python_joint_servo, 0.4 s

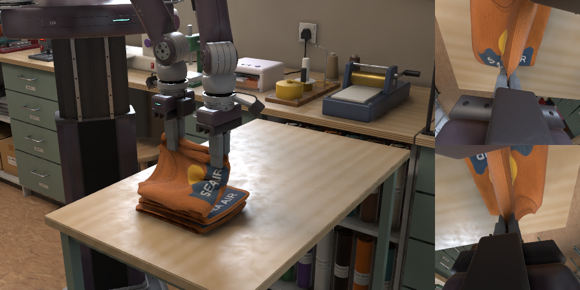R joints -46 63 27 60 0 30 13, 386 151 148, 0 0 -100, 55 -84 0, 9. L joints 4 68 11 78 0 23 -151, 506 223 144, 0 0 -100, -55 84 0, 8. Torso joints 949. Base. Camera 1530 -81 578, -90 26 -35, 28 96 -1
right.servo_j([-0.808, 1.108, 0.463, 1.042, 0.003, 0.522, 0.224])
right.gripper.move(0.009)
left.servo_j([0.074, 1.195, 0.191, 1.363, 0.000, 0.393, -2.638])
left.gripper.move(0.008)
torso.move(0.949)
base.move(0.000, 0.000, 0.000)

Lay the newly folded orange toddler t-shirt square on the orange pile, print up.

right.servo_j([-0.822, 1.133, 0.462, 1.025, 0.012, 0.508, 0.213])
right.gripper.move(0.005)
left.servo_j([0.092, 1.206, 0.203, 1.365, 0.001, 0.364, -2.642])
left.gripper.move(0.005)
